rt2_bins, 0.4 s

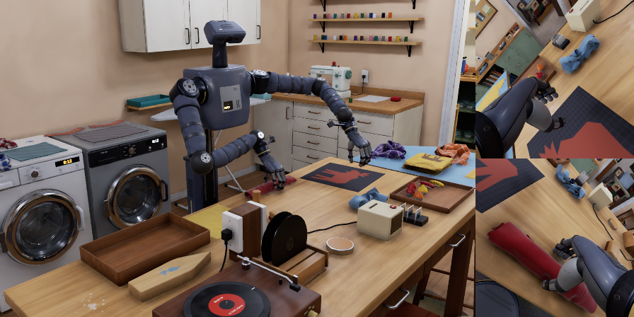R 364 24 22, -10 -2 -99, 99 14 -10, 65, tips 14 6 125, 21 87 126, 4 85 126, -12 86 122, -30 87 110. L 592 319 108, 0 0 -100, -98 19 0, 44, tips 15 -18 124, 21 -76 125, 4 -76 126, -12 -77 122, -28 -79 109. Base. Camera 1618 -1371 734, -70 65 -30, 69 73 -2

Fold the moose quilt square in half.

0 126 128 135 130 115 128 80 128 129 127 128 128 128 128 128 128 127 129 128 129 129 127 128 128 128 128 128 128 139 128 128 128 128 128 128 128 128 128 128 128 128 128 128 128 128 128 128
